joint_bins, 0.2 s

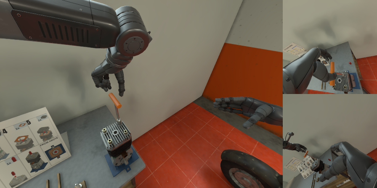R joints 25 127 -62 118 34 60 137, 279 -353 370, 0 98 -17, 100 -2 -6, 96, tips 15 -12 123, 21 106 124, 4 106 125, -13 107 122, -28 104 102. L joints 140 8 -112 96 107 -96 123, 413 35 409, 1 -1 -100, -67 -75 0, 52, tips 15 -14 125, 23 -80 126, 6 -81 125, -10 -40 66, -21 -39 59. Torso joints 382. Base. Camera 76 -16 638, 79 -12 -61, -15 -99 0

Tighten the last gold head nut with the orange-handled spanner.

128 128 128 128 128 128 128 255 128 128 128 128 128 128 128 128 128 128 128 128 128 128 128 128 116 124 113 151 109 166 148 128 128 128 128 128 128 128 128 128 128 128 128 128 128 128 128 128 128 128
